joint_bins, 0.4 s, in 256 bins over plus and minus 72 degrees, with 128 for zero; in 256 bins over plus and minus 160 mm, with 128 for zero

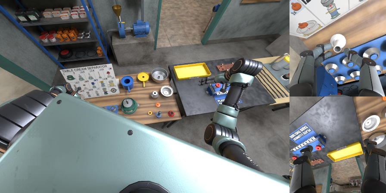R joints 31 5 91 7 -106 -94, 607 -261 335, 27 3 -96, -9 100 0, 126, tips 0 -75 146, 12 74 147, -12 74 147. L joints -19 56 55 70 -54 56, 233 678 76, 0 3 -100, 1 -100 -3, 30, tips 0 24 145, 12 -23 147, -12 -23 147. Torso joints 890. Base. Camera 111 25 872, 42 17 -89, 37 -93 0

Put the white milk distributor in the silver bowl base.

128 128 128 128 128 128 255 128 128 128 128 128 128 128 128 128 136 122 118 123 128 122 31 128 121 128 128 135 127 128 135 128 128 128 128 128
